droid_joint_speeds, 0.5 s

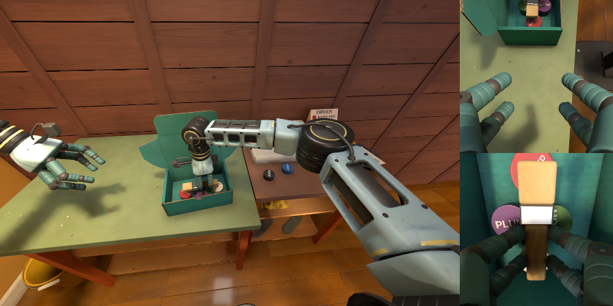R joints 96 12 -99 76 -83 84 -118, 511 -10 60, 0 0 -100, 100 1 0, 19, tips 19 -17 131, 19 18 131, -19 17 131, -19 -18 131. L joints 87 65 -69 83 -60 95 -156, 499 291 197, 0 -58 -82, -100 0 0, 51, tips 19 34 131, 19 -34 131, -19 -34 131, -19 34 131. Torso joints 620. Base. Head -13 40. Camera 137 -17 510, 74 -17 -65, -22 -97 0

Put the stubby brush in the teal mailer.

[-0.03, -0.01, -0.02, -0.01, -0.02, -0.03, 0.00, 0.64, 0.000, -0.040, 0.005, 0.000, 0.050, 0.009, 0.000, 0.050, 0.009, 0.000, -0.050, 0.009, 0.00, 0.00, 0.00, 0.00, 0.00, 0.00, 0.00, 0.54, 0.000, 0.000, 0.000, 0.000, 0.000, 0.000, 0.000, 0.000, 0.000, 0.000, 0.000, 0.000, 0.000, 0.000, 0.000, 0.000, 0.00, 0.00]
